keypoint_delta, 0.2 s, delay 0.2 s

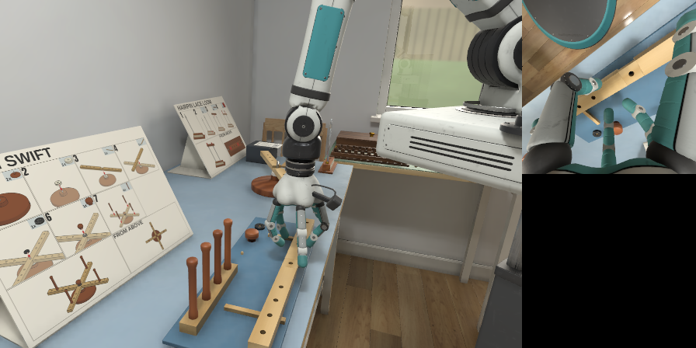R 88 362 681, 0 100 0, -96 0 29, 46, tips 0 -31 147, 112 -36 129, 18 25 146, -19 25 147, -113 -36 129. Camera 428, 1 31 95, 100 -4 0

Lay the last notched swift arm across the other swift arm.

R500502497495500501503500498i500500501m500500500r500500500l501500500
